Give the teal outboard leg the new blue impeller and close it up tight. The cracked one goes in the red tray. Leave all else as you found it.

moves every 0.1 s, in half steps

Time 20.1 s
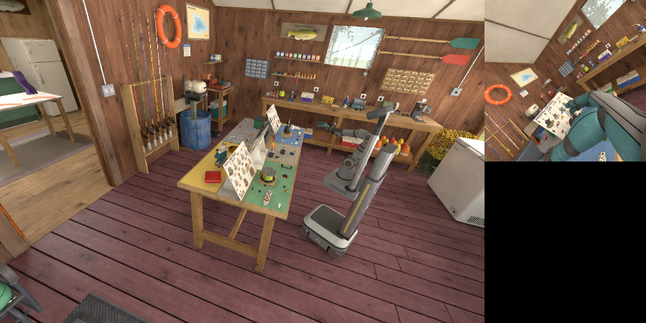C532 R704673726403502525525498597081t513490603i518589604m503590605e773656620

R499500503
R498496501
R498488501e500486500
R498472501e500472500
R501456502e500456500
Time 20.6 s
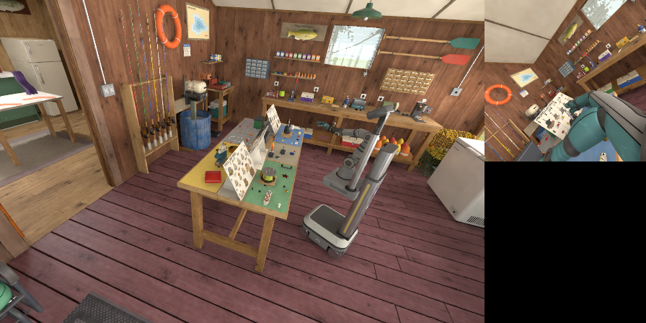C532 R704671726403502525525498597081t513490603i518589604m503590605e774654620

R501442502e502448499
R501432502e503444498
R499432503e504442499
R499436503e503442501
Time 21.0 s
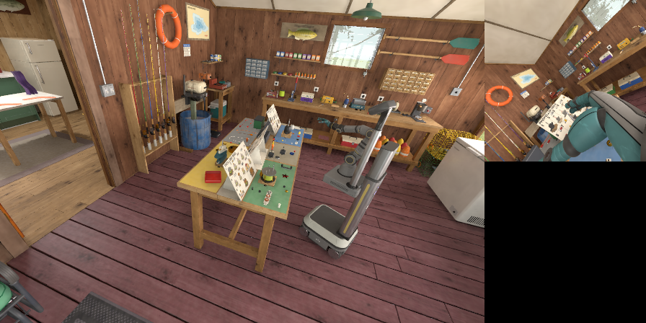C532 R704662726403502525525498597081t513490603i518589604m503590605e774646620

R499440503e500442500
R499442503e500442500
R498442501e500442500
R498442501e500442500
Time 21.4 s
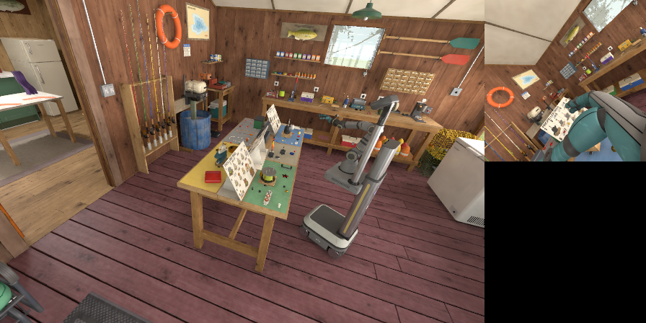C532 R704653726403502525525498597081t513490603i518589604m503590605e774637620

R500442500e500442500
R501442502e500442500
R501444502e500442500
R499444503e498442501
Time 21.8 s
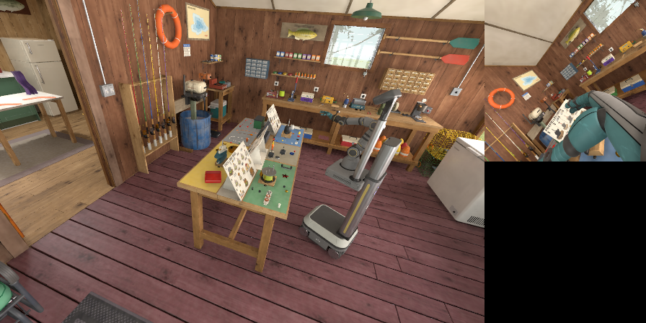C532 R704644726403502525525498597081t513490603i518589604m503590605e774628620

R499444503e498442501
R499448503e497442502
R499460503e494444502
R498476501
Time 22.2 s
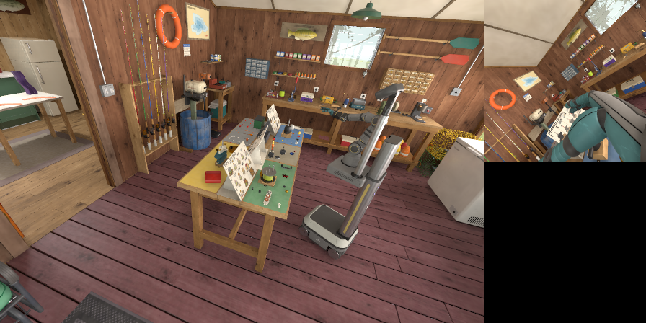C532 R704635726403502525525498597081t513490603i518589604m503590605e774619620

hold
hold
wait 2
R498500501
R490510502501500494500
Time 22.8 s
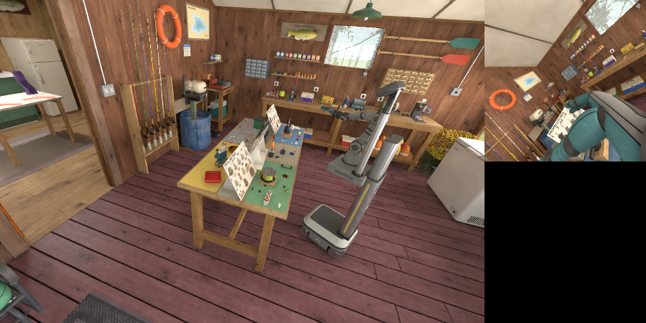C532 R704634726403502525525498597081t513490603i518589604m503590605e773617620

R472528502504498488500
R451554503506496477500
R429586503508494465500
R412624503509492457500e424486553
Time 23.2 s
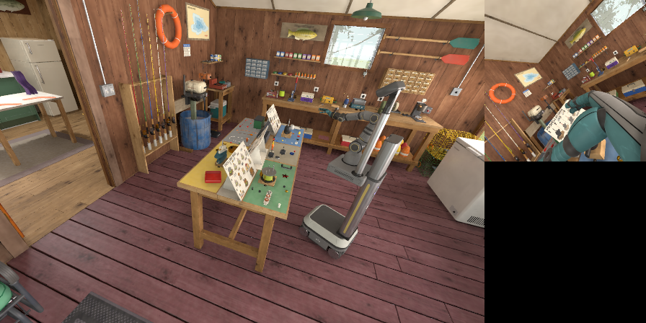C532 R698641726403510524523493597081t513490603i518589604m503590605e769616623

R405660500507492451500e413490571
R406696495504490446500
R415720486500490447500
R428734470495490447500e431520621
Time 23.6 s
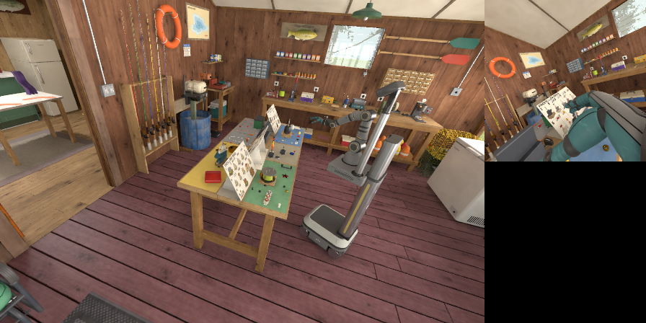C532 R684669726409535520515484598081t513490603i518589604m503590605e756615635

R442734455490492451500e447532630
R456718440485494457500e469542634
R466692426482494464500e490550629
R473658419480496468500e506556617
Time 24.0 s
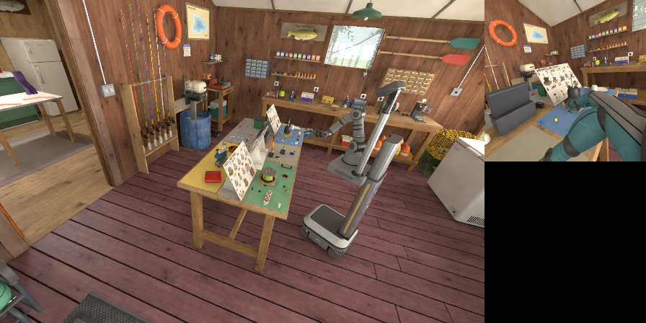C532 R676705718419557514508487599081t513490603i518589604m503590605e749620656

R478624420481496472500e518556602
R481588428482496478500e525552585
R484558438484496484500e527544567
R488536455488496489500e524534549
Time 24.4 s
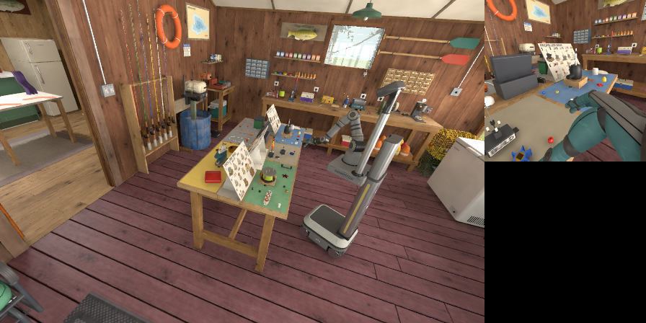C532 R673722706427568507506496600081t513490603i518589604m503590605e751629670

R492520471e518522529
R497508485495498496500e510512515
R498502494
hold
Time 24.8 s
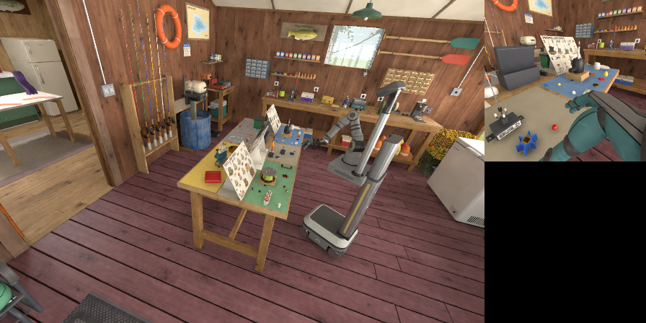C532 R672724702429571503504500600081t513490603i518589604m503590605e754631674

hold
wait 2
Ri499500500m500492500
Ri497500500m500471494
Ri496500500m501453476
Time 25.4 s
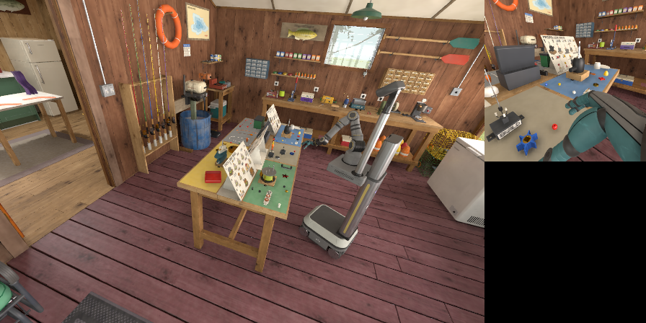C532 R672724702430571503504500600081t513490603i517589604m503580605e754631674

Ri496500500m502457464
Rm502475466
hold
hold
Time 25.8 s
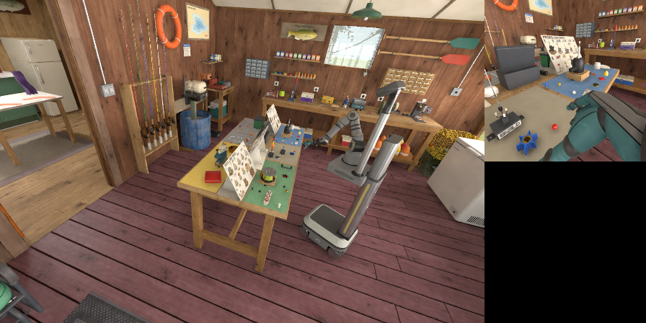C532 R672724702430571503504500600061t513489603i513588604m505537567e754631674

Rm500500495
R498500501t500503501i500497501
R496504501t500509502i500491502m500500497
R491508501t500501500i500499500m500500499
R484516501t500503500i500497500
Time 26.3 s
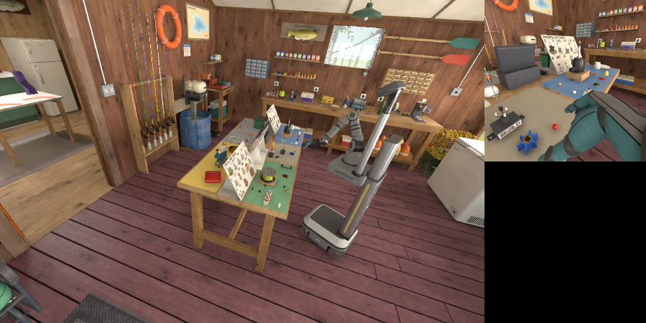C532 R671725702430571503504500600051t513495605i513580607m505537562e753632675

R477522502t500506500i500497499
R471532501t500506500i500494499
R465536502t500508500
R462540502t500510500i500494499
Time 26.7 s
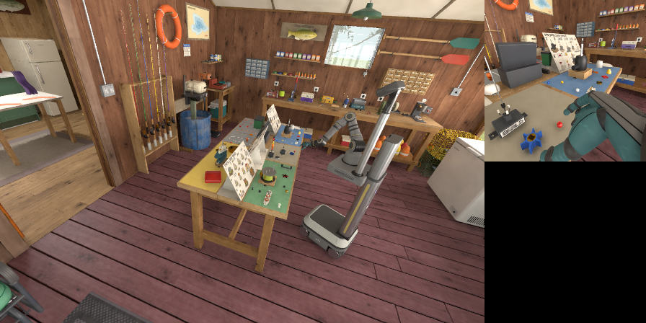C532 R667729702429571503504500600043t513500604i513574606m505537562e750636679

R461540500t500519500i500487500m500500499
R464536501t500501500i499500500m500499500
R468530500t500501500i499500500
R477522502m500500501
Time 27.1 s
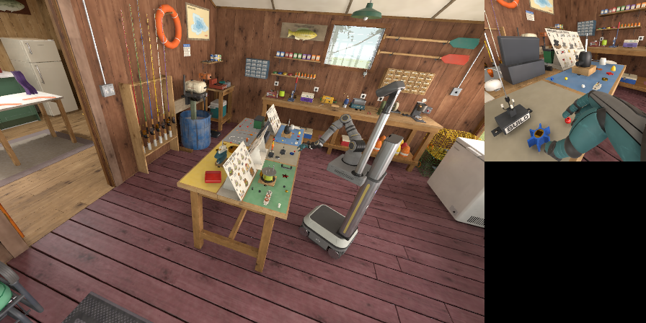C532 R662735702430571503504500600032t513509605i512570606m505536562e744643682

R484516501
hold
Ri501500500
hold
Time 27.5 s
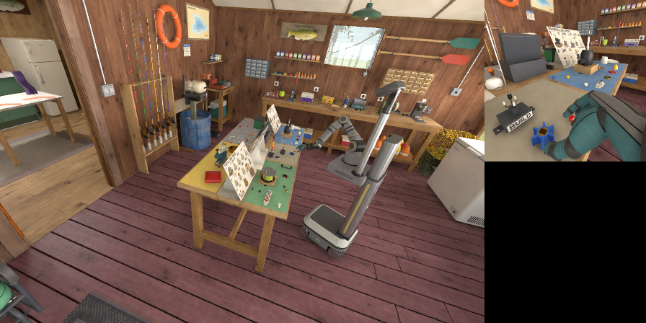C532 R659737702430571503504500600032t513509605i513570606m505537563e742645683

hold
R497506502
R489512505
R479524508
R468532510
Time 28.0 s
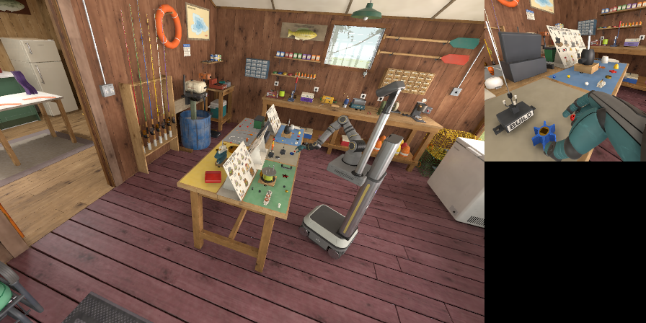C532 R658739702429571503504500600032t513509605i513570606m505537563e741647684

R462540512
R460542513498502501500
R465536510
R475528505
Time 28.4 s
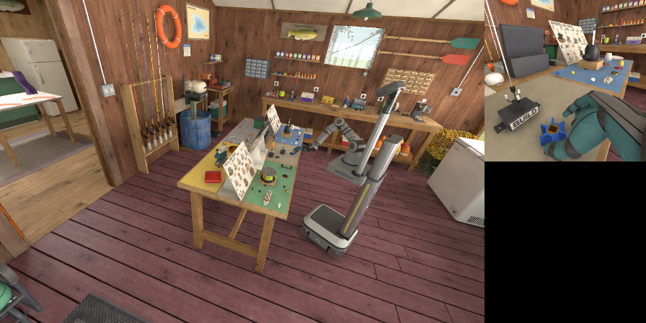C532 R652745704429571503505500600032t513509605i513570606m505537563e736654686

R482518503500500500500
R488512501
hold
hold
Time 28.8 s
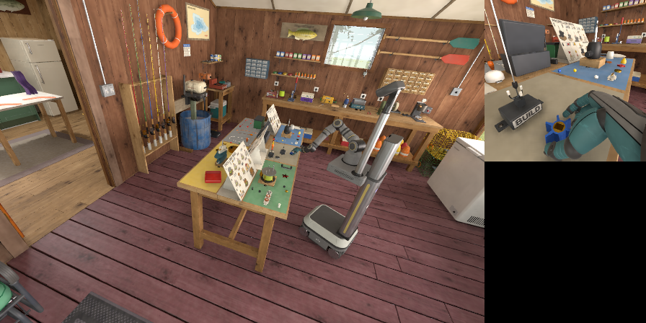C532 R650747704429571503505500600032t513509605i513570606m505537563e734657686

hold
Rt500503500i500498500
Rt500505500i500496500
hold
Rt500504500i500495500
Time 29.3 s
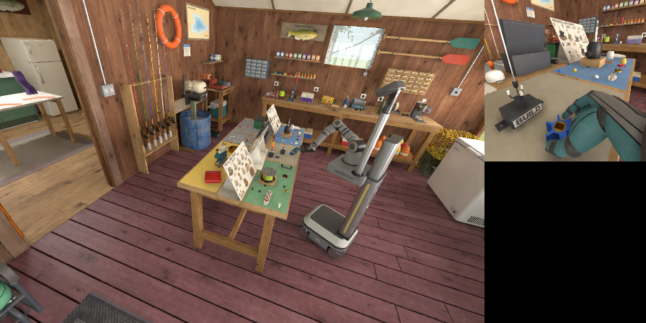C532 R650747704429571503505500600026t513513605i513566606m505537563e733657686

Rt500504500i500495500
Rt500504500i500494500
Rt500504500i500494500
Rt500504500i500494500
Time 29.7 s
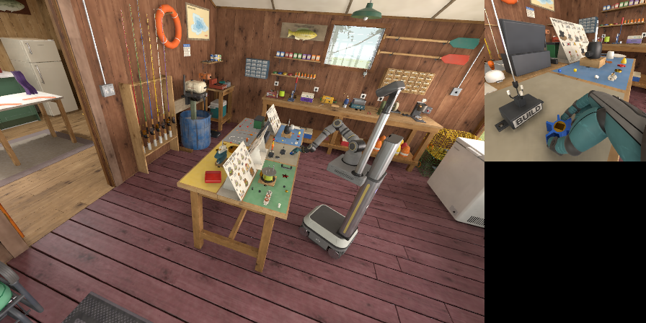C532 R650747704429571503505500600019t513517605i513560606m505537563e733657686

Rt500504500i500494500
Rt500505500i500494500
Rt500505500i500493500
Rt500504499i500495498m500500499
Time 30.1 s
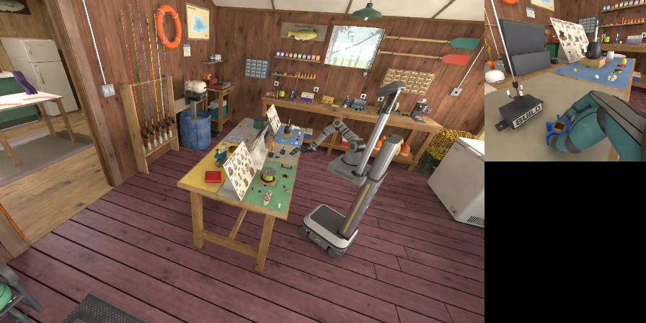C532 R650747704429571503505500600015t513519605i513556606m505537563e733657686

Rt500508498i501491497m500500497
Rt501513496i502487495
Ri502489497m500500497
Rt501513497i502488497m500500497
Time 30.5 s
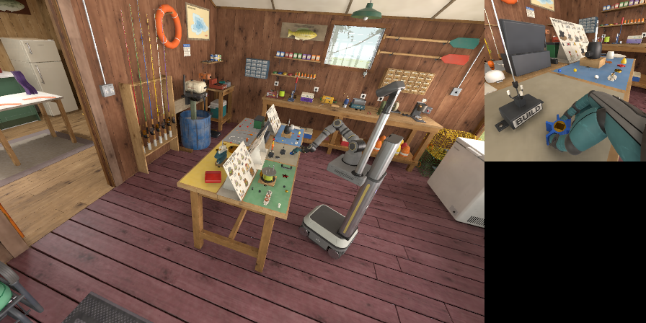C532 R650747704429571503505500600012t513521604i514554605m505537559e733657686

Rt500508498i500492498
Rt500505500i500495499m500500497
Rt500505499
Rm500500498
